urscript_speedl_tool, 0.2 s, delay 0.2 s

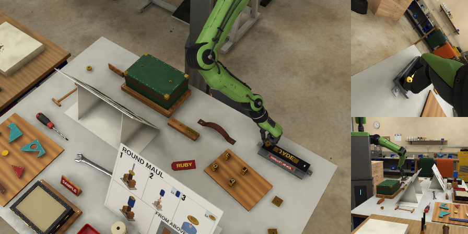R 378 1285 790, -5 98 -21, 93 -3 -36, 7, tips 17 31 124, 16 62 125, 7 44 67, -10 40 59. Base. Camera 2150, -1 81 58, 100 1 0

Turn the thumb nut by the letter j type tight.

speedl(in_tool([-0.002, 0.001, 0.004, 0.07, 0.30, 0.98]), a=5)
rq_move(255)
set_thumb([0.000, 0.000, 0.000])
set_index([0.000, 0.000, 0.000])
set_middle([0.000, 0.000, -0.007])
set_ring([0.000, 0.000, 0.000])
set_base([0.000, 0.000, 0.00])
